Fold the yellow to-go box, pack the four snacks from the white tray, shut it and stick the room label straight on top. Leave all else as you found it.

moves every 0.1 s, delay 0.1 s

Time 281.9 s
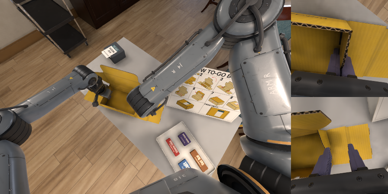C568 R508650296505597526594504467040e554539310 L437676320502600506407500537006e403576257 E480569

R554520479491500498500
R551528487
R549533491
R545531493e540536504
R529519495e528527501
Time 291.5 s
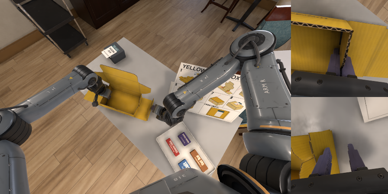C568 R516670297475587543586540470040e579569314 L436676320502600506407499537006e403576257 E480569

R494487504508504500500
R488480506505502501500
R484480506502500502500
R481482507501499503500
R479486507501500503500
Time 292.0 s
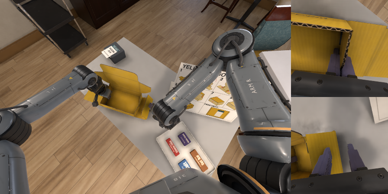C568 R509662300474582551584545471039e567566315 L436676320502600507407500537007e403576257 E480569

R477489508
R476492508
R477496508499500497500
R477497508498500494500e470486497
R477496508498501491500e460475492
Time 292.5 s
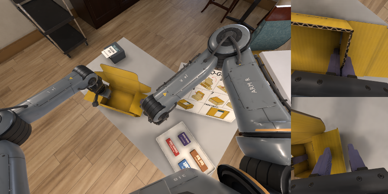C568 R496658305476583551585543470040e557561314 L436676320502600507407499537006e403576257 E480569

R480497507498501489500e458475489
R486500504498501489500e465483489
R492503502497501488500e469484488
R496506501496500485500e469488487
R498505500497500487500e473493488
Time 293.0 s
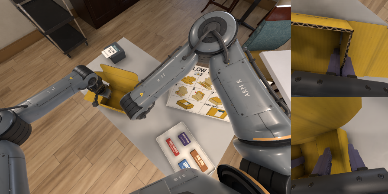C568 R488657307496588547592521468040e538551308 L436676320502600506407500537006e403576257 E480569

Re486495493
R502502498499500498500
hold
hold
R501510499498500491500e485505494
